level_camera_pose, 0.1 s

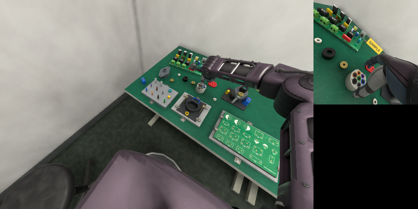R 271 444 435, 0 100 0, 65 0 76, 70, tips 13 -2 105, 20 81 105, 5 80 105, -8 34 55, -18 33 50. Base. Camera 1255, 0 84 54, 100 0 0
R568611359500600500565500576070t500500500i500500500m500500500r500500500l500500500 B500500500

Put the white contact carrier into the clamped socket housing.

R568614359500600500565500576070r500501500l500501500
